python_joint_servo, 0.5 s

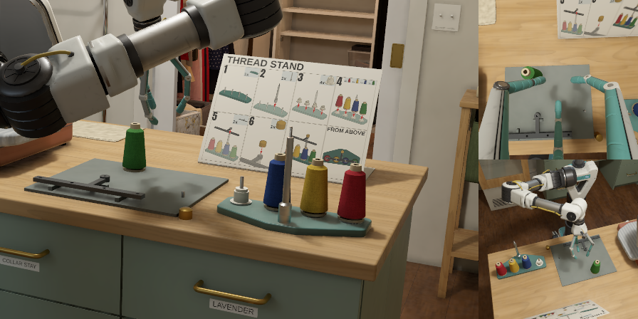R joints 133 50 -114 105 -84 77 -5, 579 -193 1069, 38 -1 -92, -50 -84 -20, 61, tips 0 -37 199, 32 19 199, -32 19 200. Torso joints 296. Base. Camera -1027 -906 1414, 92 30 -25, 32 -94 6
arm.servo_j([2.324, 0.874, -1.983, 1.836, -1.461, 1.351, -0.087])
arm.gripper.move(0.061)
arm.move_thumb(0.000, -0.037, 0.199)
arm.move_index(0.032, 0.019, 0.199)
arm.move_middle(-0.032, 0.019, 0.200)
torso.move(0.296)
base.move(0.000, 0.000, 0.000)

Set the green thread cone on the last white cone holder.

arm.servo_j([2.221, 0.692, -1.954, 1.718, -1.470, 1.210, -0.222])
arm.move_index(0.033, 0.019, 0.199)
